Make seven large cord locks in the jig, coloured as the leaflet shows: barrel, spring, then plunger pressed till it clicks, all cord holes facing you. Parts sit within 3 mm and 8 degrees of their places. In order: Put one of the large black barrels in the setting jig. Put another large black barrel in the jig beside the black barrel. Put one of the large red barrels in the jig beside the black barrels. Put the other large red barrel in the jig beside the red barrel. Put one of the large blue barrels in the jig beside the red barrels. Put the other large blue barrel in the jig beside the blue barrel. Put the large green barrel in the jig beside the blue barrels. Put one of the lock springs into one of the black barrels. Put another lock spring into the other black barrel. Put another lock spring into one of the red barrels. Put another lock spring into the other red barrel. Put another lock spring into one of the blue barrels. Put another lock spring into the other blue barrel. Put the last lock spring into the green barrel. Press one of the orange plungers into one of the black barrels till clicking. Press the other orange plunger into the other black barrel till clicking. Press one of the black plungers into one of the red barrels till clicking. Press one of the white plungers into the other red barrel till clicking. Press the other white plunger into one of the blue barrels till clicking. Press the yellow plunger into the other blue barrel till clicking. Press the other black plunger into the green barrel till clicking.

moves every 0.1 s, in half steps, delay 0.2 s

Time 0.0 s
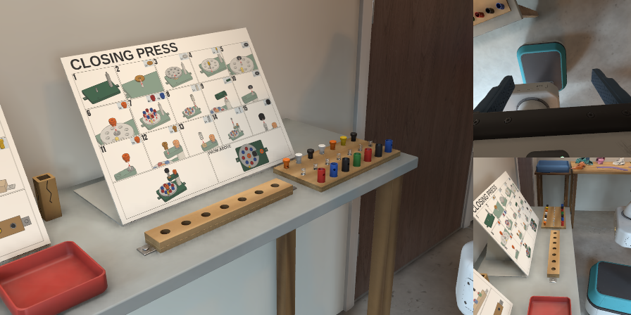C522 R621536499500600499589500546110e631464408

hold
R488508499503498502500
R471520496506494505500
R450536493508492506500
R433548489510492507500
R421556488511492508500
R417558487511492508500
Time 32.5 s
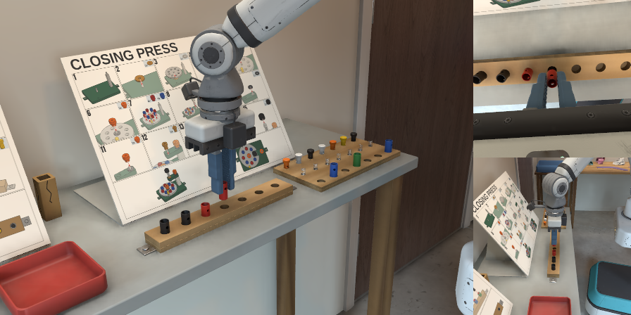C522 R489594449500600500575500566014e567488430

R501518498
R500516500
R500516500
R500512500
hold
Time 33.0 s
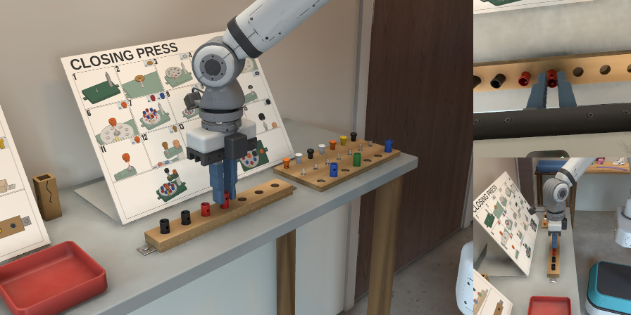C522 R490599448500600500577500564014e565489430

hold
hold
R500498500500500500510
hold
hold
hold
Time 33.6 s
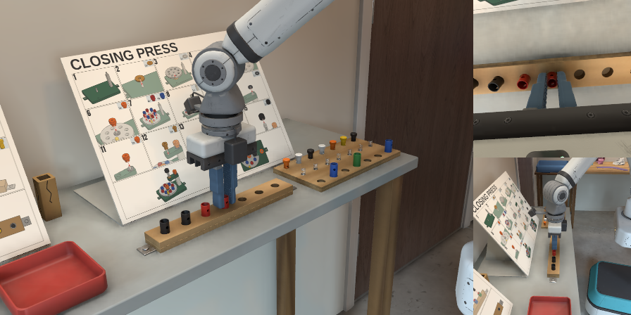C522 R490600448500600500577500564014e565490430

hold
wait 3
R500478500
R506456502500504500500
R530452517500516500500
R556464535500526500500
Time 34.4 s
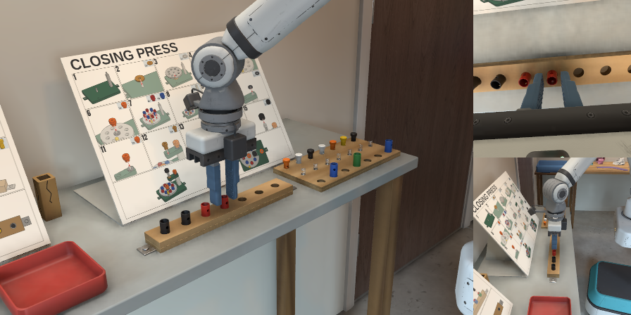C522 R490597448500600500577500564024e565489430

R577478551500530500500
R591492556500530500500
R595498560500530500500
R595500559498530499500
R595500559498532499500
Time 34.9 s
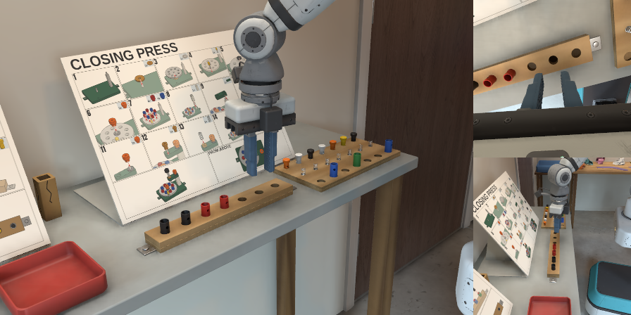C522 R509591460499600500590500543024e579480433

R595500559501532498500
R592502557501530498500
R583506553500530500500
R563514540501530498500
R541518526501528498500
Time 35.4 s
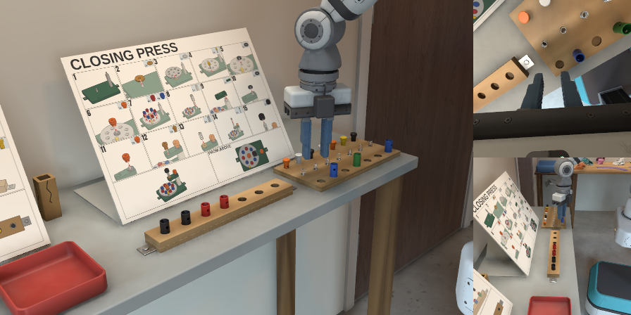C522 R536591476499600499599501512024e596473438

R519514512501518498500
hold
hold
hold
R500518500
